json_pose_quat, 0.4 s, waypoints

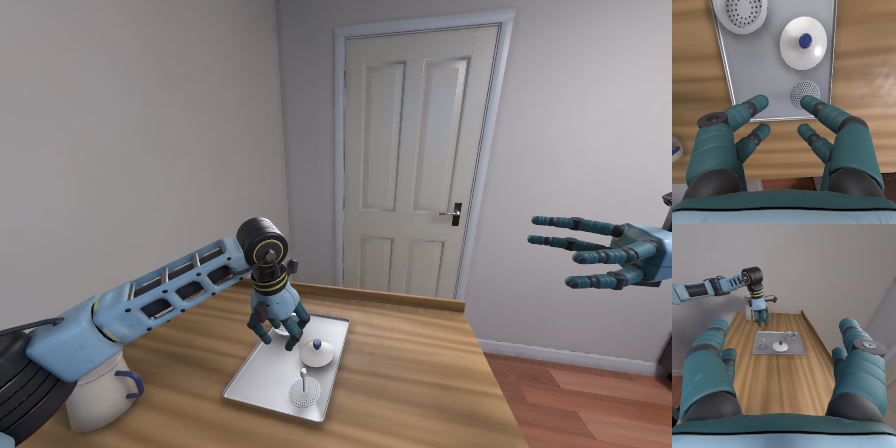R 498 -324 361, 29 95 -7, 95 -28 11, 112, tips 19 -66 131, 19 66 131, -19 66 131, -19 -66 131. L 540 127 148, 21 -3 -98, -27 -96 -3, 32, tips 19 24 131, 19 -24 131, -19 -24 131, -19 24 131. Base. Head 2 17. Camera 147 2 502, 96 4 -29, 4 -100 0
{"right": {"position": [0.498, -0.324, 0.361], "rotation": [0.376, -0.563, -0.466, -0.569], "gripper": 0.112, "thumb": [0.019, -0.066, 0.131], "index": [0.019, 0.066, 0.131], "middle": [-0.019, 0.066, 0.131], "ring": [-0.019, -0.066, 0.131]}, "left": {"position": [0.540, 0.127, 0.148], "rotation": [0.000, 0.985, -0.136, 0.106], "gripper": 0.032, "thumb": [0.019, 0.024, 0.131], "index": [0.019, -0.024, 0.131], "middle": [-0.019, -0.024, 0.131], "ring": [-0.019, 0.024, 0.131]}, "base": [0.000, 0.000, 0.000], "head": [0.038, 0.292]}

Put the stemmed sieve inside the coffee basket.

{"right": {"position": [0.498, -0.325, 0.361], "rotation": [0.376, -0.563, -0.467, -0.569]}, "left": {"position": [0.545, 0.079, 0.118], "rotation": [0.015, 0.980, -0.174, 0.094]}}
